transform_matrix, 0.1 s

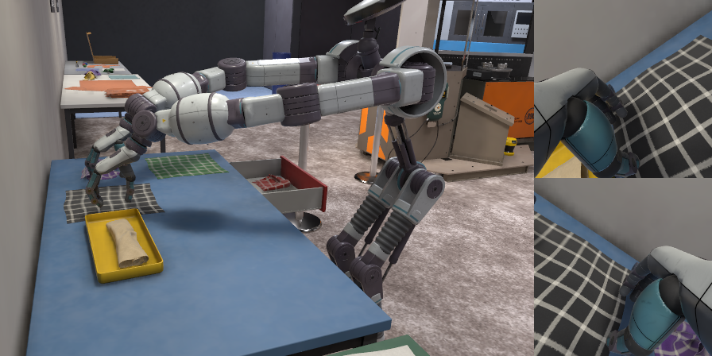R 1035 -138 905, 1 -1 -100, 100 0 1, 62, tips 21 17 153, 30 99 154, 6 100 154. L 1036 86 900, 0 1 -100, -100 0 0, 62, tips 21 -17 153, 30 -99 155, 6 -100 154. Base. Camera 1093 1460 1433, -36 -88 -33, -93 36 4
right matrix: 0.002 1.000 0.008 1.035 1.000 -0.002 -0.014 -0.138 -0.014 0.008 -1.000 0.905; gripper: 0.062; thumb: 0.021 0.017 0.153; index: 0.030 0.099 0.154; middle: 0.006 0.100 0.154
left matrix: 0.003 -1.000 -0.004 1.036 -1.000 -0.003 0.011 0.086 -0.011 0.004 -1.000 0.900; gripper: 0.062; thumb: 0.021 -0.017 0.153; index: 0.030 -0.099 0.155; middle: 0.006 -0.100 0.154
base: 0.000 0.000 0.000

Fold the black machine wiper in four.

right matrix: -0.006 1.000 0.008 1.036 1.000 0.007 -0.014 -0.132 -0.014 0.008 -1.000 0.896; index: 0.029 0.098 0.154
left matrix: 0.012 -1.000 -0.004 1.037 -1.000 -0.012 0.011 0.093 -0.011 0.004 -1.000 0.890
